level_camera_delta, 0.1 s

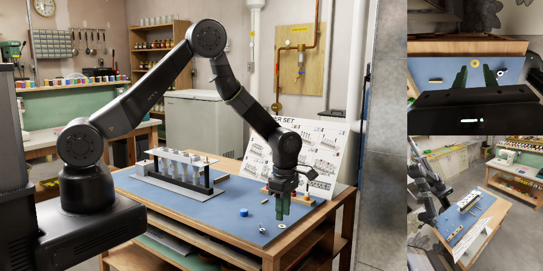R 230 468 955, 0 100 0, -61 0 -79, 35. Base. Camera 524, 0 22 97, 100 2 0

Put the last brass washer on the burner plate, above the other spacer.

R500518501
